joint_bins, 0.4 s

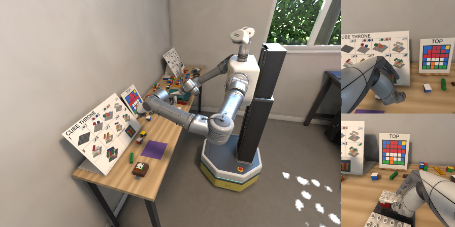R joints 55 14 -69 118 12 -95 117, 534 166 52, 12 52 -84, 98 -20 1, 13, tips 15 29 134, 16 70 135, 7 48 68, -11 47 60. L joints 18 85 -7 99 -93 55 -135, 599 431 163, 16 -47 -87, -94 -34 1, 25, tips 14 -22 134, 16 -79 136, 7 -47 80, -11 -43 71. Torso joints 546. Base. Camera 167 1149 711, 29 -77 -56, -95 -30 -7

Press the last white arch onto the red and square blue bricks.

124 128 125 124 123 133 128 0 127 128 128 128 128 128 128 128 128 128 128 128 129 127 127 127 128 128 128 62 128 128 128 128 128 128 128 128 128 128 128 128 128 128 128 128
